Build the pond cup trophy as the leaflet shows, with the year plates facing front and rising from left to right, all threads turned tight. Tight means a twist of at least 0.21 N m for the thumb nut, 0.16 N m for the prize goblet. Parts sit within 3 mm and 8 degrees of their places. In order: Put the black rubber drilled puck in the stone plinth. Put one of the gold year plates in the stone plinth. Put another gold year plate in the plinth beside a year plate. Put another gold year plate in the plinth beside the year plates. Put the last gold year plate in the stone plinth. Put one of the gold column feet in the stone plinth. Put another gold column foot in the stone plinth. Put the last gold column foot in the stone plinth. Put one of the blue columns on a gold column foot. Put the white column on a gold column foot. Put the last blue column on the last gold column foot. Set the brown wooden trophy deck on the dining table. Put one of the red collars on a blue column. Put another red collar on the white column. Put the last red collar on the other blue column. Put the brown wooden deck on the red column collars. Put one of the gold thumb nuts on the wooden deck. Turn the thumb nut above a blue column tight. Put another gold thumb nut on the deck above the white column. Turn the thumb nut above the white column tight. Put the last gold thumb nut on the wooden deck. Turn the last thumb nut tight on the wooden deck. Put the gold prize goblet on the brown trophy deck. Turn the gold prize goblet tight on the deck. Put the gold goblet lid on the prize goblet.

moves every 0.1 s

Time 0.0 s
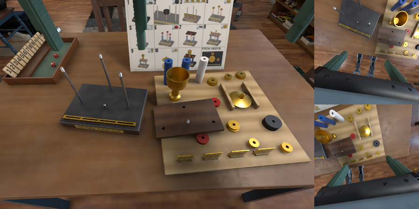C551 R575537317499600500600501502110e616484252 L480530303500600501600500502110e409498282 E499552

hold
R500498500 L500498500e501502502
R500493500e499493499 L500493500e502505507
R500486500e499486498 L500487500e503504509
R500481500e498481497 L500481499e504499508
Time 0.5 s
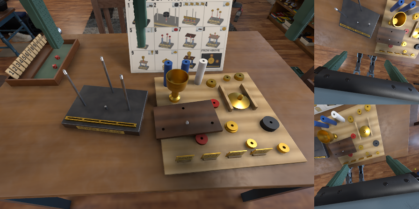C551 R576536318499600500600501502110e616485252 L480529304500600501600500502110e410503285 E499552

R500477499501500500500e497479497 L500477499501500500500e506495506
R500473499e497478497 L500474499e507491505
R500474499e497478498 L500474500e506488503
R500479500e498479499 L500478500e504486501
R500479500e497478498 L500479500e504485500
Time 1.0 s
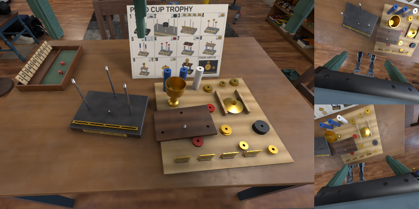C551 R576534321499600501600501502110e615484254 L480527306500600502600500502110e413509290 E499552

R500479500e497478498 L501479500e503484500
R500478499e498478498 L500479499e503482498
R500478500e498478498 L500479499e501481497
R500478500e498477498 L500478500501500500500e501479496
R500477500501500500500e498476497 L500477500e501478495
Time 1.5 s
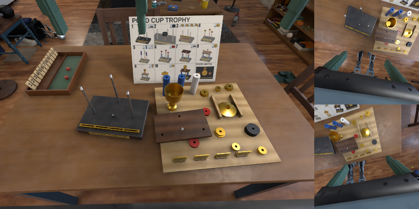C551 R575535325499600501600501502110e613483257 L480528310500600502600500502110e414510293 E499552

R500478500e497476497 L500478500e501478495
R500479499e497477498 L500479500e501479495
R500479500e496477498 L500480500e502479494
R500481500e496477498 L500481500e502480494
R500484500499500500500e496478499 L500484500e502481493
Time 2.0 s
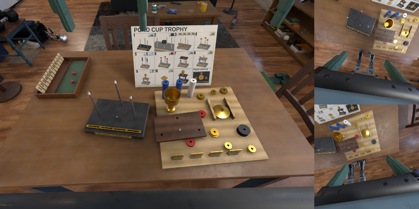C551 R575537332499600501600501502110e611486263 L480530317500600502600500502110e415514297 E499552

R500488501e496479500 L500487501499500500500e501482492
R500495502499500500500e496486502 L500494502e501489494
R500502503e498496504 L500502503499500500500e500498498
R500504502499500500500
hold
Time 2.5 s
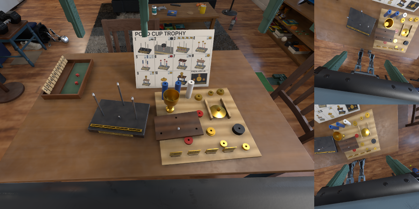C551 R575543338499600499600501502110e610487269 L480536323500600500600500502110e415516300 E499552

hold
hold
B500500501
B499503508
B497507519
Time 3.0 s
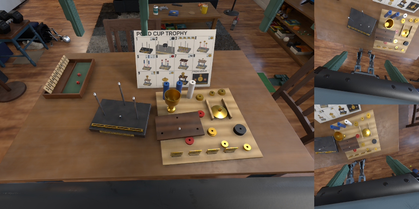C551 R575543338499600500600501502110e610487268 L480535323500600501600500502110e415516301 E499552

B495512533
B494516545
B492520556
B491523564
B490526571
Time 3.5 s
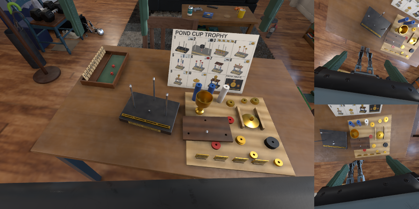C551 R575542338499600499600501502110e612487266 L480535323500600501600500502110e418516303 E499552

B489527575
B488527576
B488526575
B489525572
B490524567
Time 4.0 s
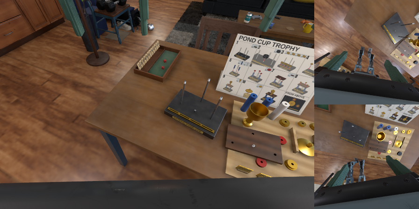C551 R575542338499600500600501502110e612487267 L480535323500600501600500502110e418516303 E499552

B492521559
B493518550
B495514538
B497509526
B499504513
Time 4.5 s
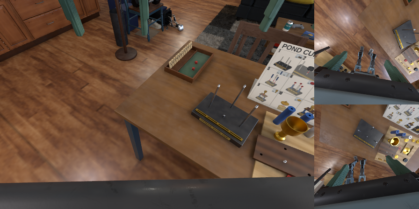C551 R575542338500600500600500502110e611487268 L480535323500600501600500501110e416516301 E499552

hold
hold
hold
hold
hold
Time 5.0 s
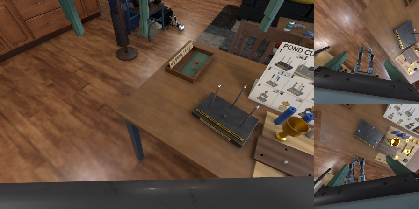C551 R575542338499600500600501502110e610487269 L480535323500600501600500502110e415516300 E499552

hold
hold
hold
E488496
E463487
E429476
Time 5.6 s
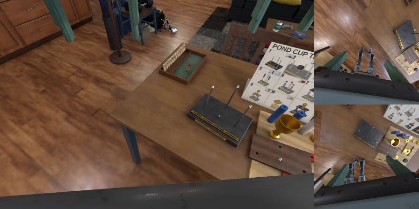C549 R566543343499600500600501510110e606487277 L472536321500600501600500510110e410516293 E494550

E398465
E379459
E377458
E393463
E424474
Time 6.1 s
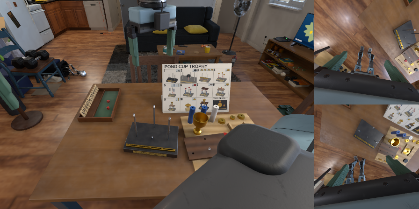C538 R493547358500600499577501564110e563491326 L428540287499600501577500564110e392520228 E460539

hold
hold
hold
hold
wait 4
R502500502
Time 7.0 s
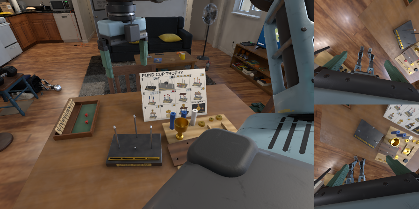C536 R480547357500600499570501571110e553492331 L422540279499600501570500571110e392521217 E454537

R505499505501501500500
R508498508502503500500
R511497511503504500500e507496496
R515496515503504500500e509495494
R519494518504505500500e512495494
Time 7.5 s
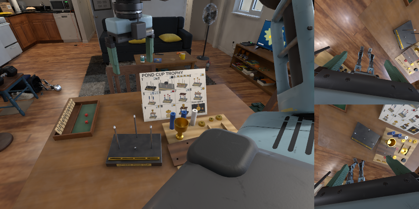C536 R485546362500600503574498568110e557491330 L422540279499600501570500571110e392521217 E454537

R524495521505506500500e515496494
R528493522505507500500e517495492
R532494524505508500500e518496492
R536493525505508500500e520496491
R540493526506509500500e522497490
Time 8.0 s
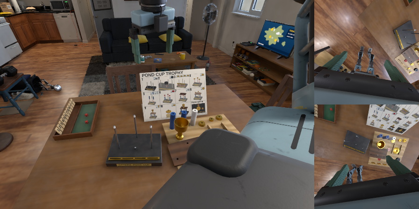C536 R499543372500599511581493558110e566489326 L423540279499600501570500571110e392521217 E454537

R545494526506510500500e524498490
R549495525505510500500e525499489
R553496524505510500500e526500488
R556500522504511500500e527502488
R559501519504511500500e529504487
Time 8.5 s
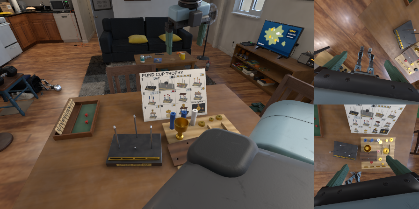C536 R525541386503598520590489542110e580489320 L422540279499600501570500571110e392521217 E454537

R561504517504511500500e529506486
R563509514503511500500e528508487
R563512510502511501500e529509487
R562516507501510501500e528511487
R560521504500510501500e527514489
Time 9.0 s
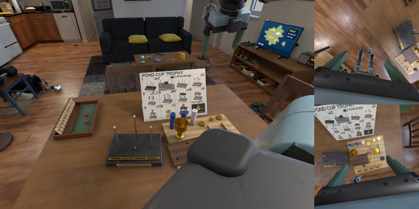C536 R561546394505597524597489520110e596494313 L422540279499600501570500571110e392521217 E454537

R558525501499510501500e526516489
R555528498499509501500
R551533495498507501500
R546535493497506501500e522520492
R542537491496506501500e520522493
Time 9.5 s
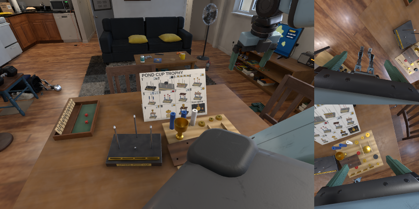C536 R590562392506598520600493506110e610504307 L422540279499600501570500571110e392521217 E454537

R537539490496505501500e518522494
R532541489496504501500e516522495
R527540488496504501500e515521495
R522540487496503501500e513521497
R518539488496501502500e511520497
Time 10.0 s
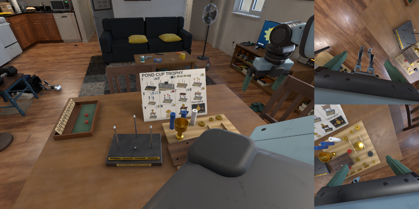C536 R606584386504599512600496499110e619516304 L422540279499600501570500571110e392521217 E454537

R514538488496501502500e509520498
R511535488496501501500e508518499
R508532489496500501500e507517500
R505529490496499501500e506516500
R504527490497499501500e504514500
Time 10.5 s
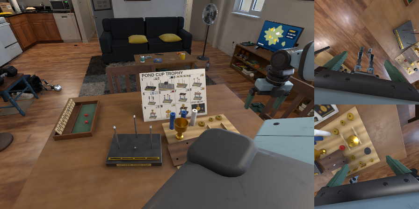C536 R611601381502600506600499498110e623526304 L422540280499600501570500571110e392521218 E454537

R502523491497499501500e503512500
R501520492e502510502
R501517494498499500500e502509501
R501513495e502508501
R500509497499500501500e501506500
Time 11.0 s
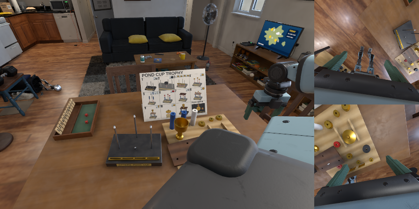C536 R613613376501600501600499500110e624531304 L422540279499600501570500571110e392521217 E454537

R499506498499500501500e501504500
R500504498
hold
R500500500
hold
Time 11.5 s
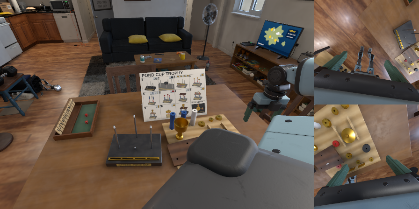C536 R612615375500600500600500500110e624532304 L422540280499600501570500571110e392521218 E454537

hold
R500496500 L499502491500497500500e496496489
L497505480500493500500e491493476
R500515499 L493509466500488500500e488486458
R499539500500500500460 L491512454500483500500e488483445
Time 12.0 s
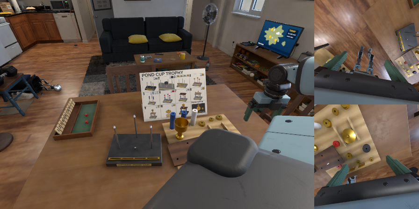C536 R613616375500600500600500500110e624532304 L421543271499600501563500578110e389518208 E454537

R499554501 L491512447500480500500e490483435
R500558501 L491516444499480499500e491496437
R500555501 L491515443499480500500e492506439
R499550500 L491516443499479500500e494514441
R499537500 L491513446500480500500e499515445
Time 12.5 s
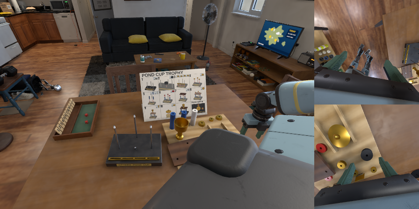C536 R612645376499600500600501500070e620542316 L416551241499600501530500596110e385516174 E454537

R500524500 L492512451499482500500e501517448
R501511500 L494509463499487500500
L496507476499491500500
L497502489
L499500497
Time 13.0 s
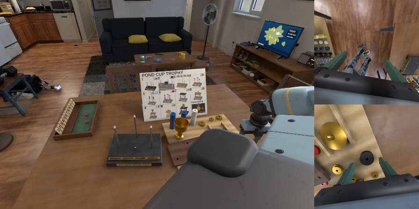C536 R612651376500600500600500500070e618544319 L413555224499600500508500600110e386523156 E454537

hold
hold
R500507499
R500514499500499500500
R500519500
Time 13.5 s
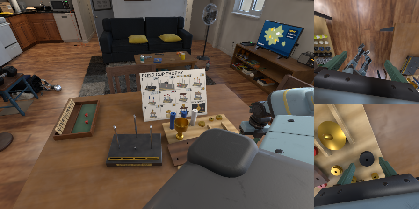C536 R612654375500600500600500501070e617545320 L413555224499600500508500600110e386523156 E454537

R500519500
R500518500
R500515500
R500508500
hold
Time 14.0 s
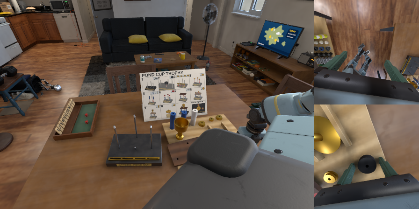C536 R612663375500600500600500501070e613549325 L413555224499600500508500600110e386523156 E454537

R501500499
R501500500500500500460
R500500500500500500460
R499500500500500500460
R500500500500500500460
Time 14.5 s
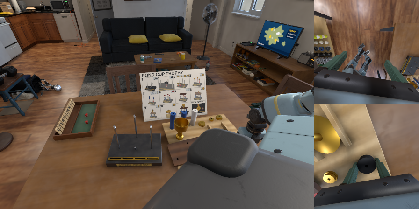C536 R612663375500600500600500501047e613549325 L413555224499600500508500600110e386523156 E454537

R500500500500500500490
R500500500500500500490
R500500500500500500490
R500500500500500500490
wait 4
R500489500
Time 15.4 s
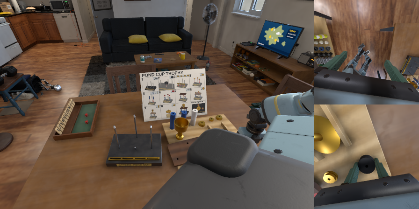C536 R612662375500600500600500501044e613549325 L413555224499600500508500600110e386523156 E454537

R498476499
R485465497
R469460495
R452469492
R440483490
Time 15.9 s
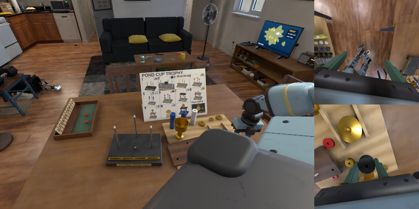C536 R597645373500600500600500501044e619541317 L413555224499600500508500600110e386523157 E454537

R434492490e495505508
R433495489
R433495489
R434496488
R434495489
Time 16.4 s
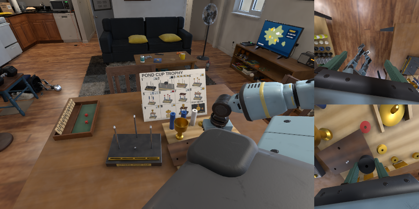C536 R564643367500600500600500501044e613545325 L413555225499600500508500600110e386523156 E454537

R434495489
R434495489
R433495489
R433495489
R434495489
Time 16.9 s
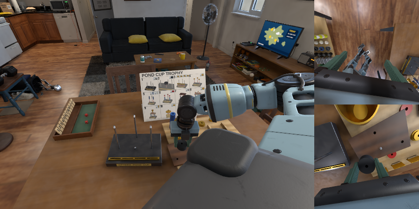C536 R525640361500600499600500501044e597556339 L413555225499600500508500600110e386523156 E454537

R434495489e451517525
R434495490500500500500e447514523
R434494490
R434496490
R435501496
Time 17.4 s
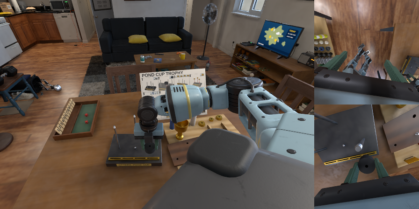C536 R489638355500600499600500501044e568564350 L413555224499600500508500600110e386523156 E454537

R439508505
R455521521e451512500
R473530533
R490528533
R499521524
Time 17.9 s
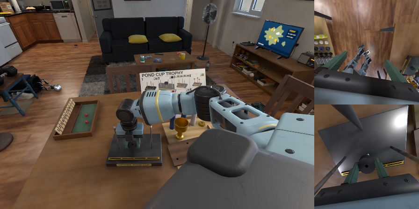C536 R472649367500600499600500501044e544571350 L413555224499600500508500600110e386523156 E454537

R501510513
hold
R501500501
hold
hold
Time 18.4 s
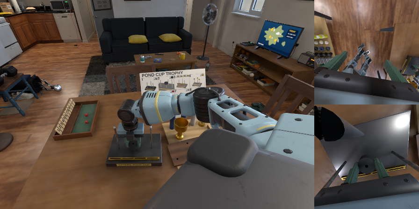C536 R472651369500600499600500501044e543573350 L413555224499600500508500600110e386523156 E454537

hold
R503502500
R506505500
R505508500
R502508500
R500506500
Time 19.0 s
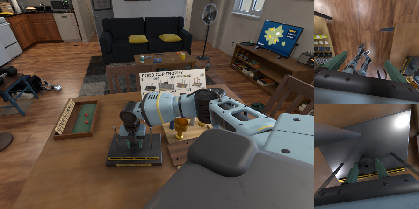C536 R474654370499600499600501501044e544574349 L413555224499600500508500600110e386523156 E454537

hold
hold
hold
R500505500
R500510500500500500519
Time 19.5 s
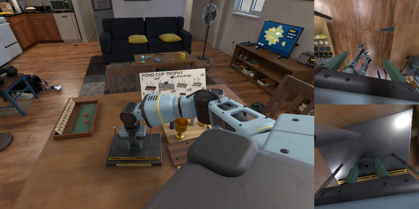C536 R474655369499600499600501501044e544574349 L413555224499600500508500600110e386523156 E454537

R500508501
hold
hold
hold
hold
R499489500
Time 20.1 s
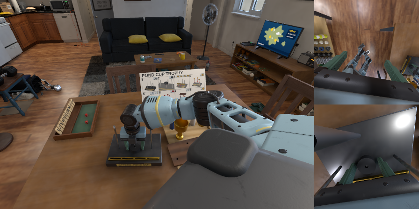C536 R474657370500600499600501501063e544575349 L413555224499600500508500600110e386523156 E454537

R500476499
R502460497500499500500e511480507
R507451491499496499500e516475508
R516453477498488499500
R527465464497480499460
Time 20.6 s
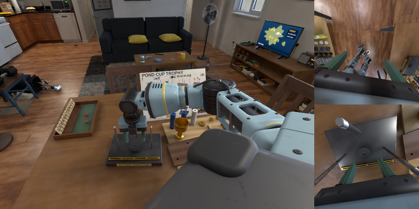C536 R477637365500600499600500510063e552565352 L413555224499600500508500600110e386523156 E454537

R538483456497474499500
R546497456496471499500
R554506463496470498500
R560509472496470498500e549491488
R563511481496470497500e551488485
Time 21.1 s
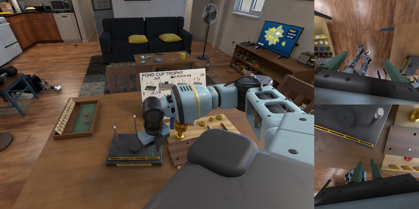C536 R503634345504600494582500558023e576561348 L413555224499600500508500600110e386523156 E454537

R565512487497471497500e548486482
R565512489497471497500
R565511490497471497500
R565512490498472496500
R565512491499472497500
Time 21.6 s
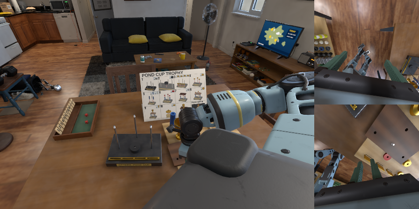C536 R537640339512599494540500592023e601554336 L413555224499600500508500600110e386523156 E454537

R565511491499472497500
R564511491499472496500
R561511492500473496500
R556510493500475497500
R543507495500480498500e516482477
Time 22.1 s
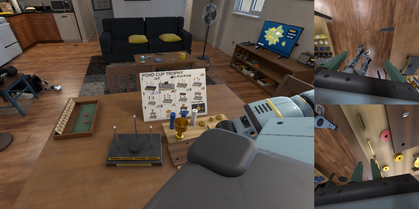C536 R570646334518598501491500600023e617541320 L413555224499600500508500600110e386523156 E454537

R528504496500487498500e510490485
R514502498500494499500
R505501500500498499500
hold
hold
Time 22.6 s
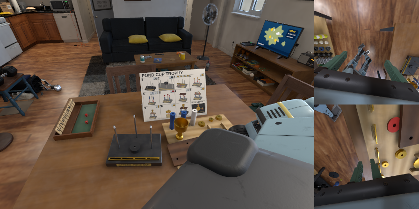C536 R578648333520598504478500598023e619538316 L413556225499600500508500600110e386523156 E454537

R498502507
R496505515
R494507522500499500500
R494510524
R496515516
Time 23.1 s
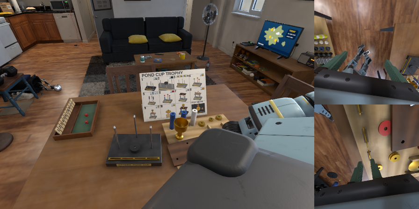C536 R576651342520598504477501597023e616542320 L413555225499600500508500600110e386523156 E454537

R498519507
R500519502
R501516500
R500509500
hold
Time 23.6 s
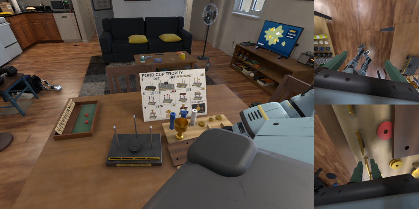C536 R576659343520598504477501597023e612546325 L413555225499600500508500600110e386523156 E454537

hold
R500499500500499500477
hold
R500500500
hold
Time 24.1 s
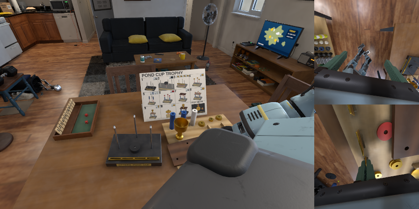C536 R576659343520598504477500597002e612546325 L413555225499600500508500600110e386523156 E454537

hold
hold
R500490500
R498479500
R487467499500501500500
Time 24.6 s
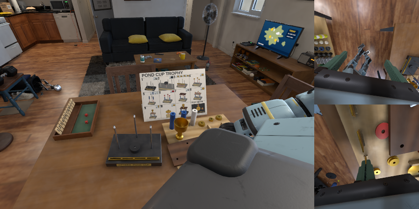C536 R575655343520598504477500597002e614544323 L413555225499600500508500600110e386523156 E454537

R472463498500502499500
R455472497500502498500
R443486496500502498500
R437495495500503498500
R436498495501503498500
